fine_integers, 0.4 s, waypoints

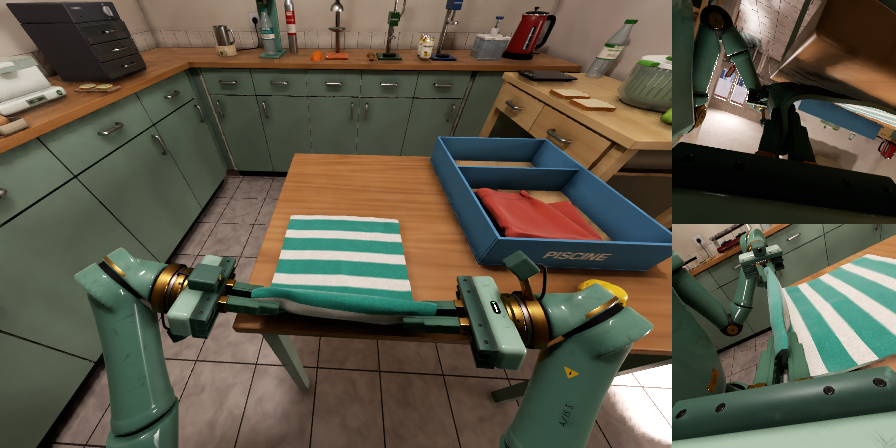R 372 -101 59, 9 96 -28, 98 -14 -15, 10. L 383 112 59, 2 -96 -26, 98 7 -18, 10. Base. Head 3 46. Camera 231 4 395, 70 4 -72, 5 -100 0
37241,-10055,5852,-15703,-12176,-10193,980,38262,11155,5938,12687,15668,-11777,976,0,0,0,523,7982

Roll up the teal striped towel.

37781,-10149,7980,-15769,-10387,-9548,559,38832,11342,8080,11163,16345,-13078,496,-17,5,1,531,7982
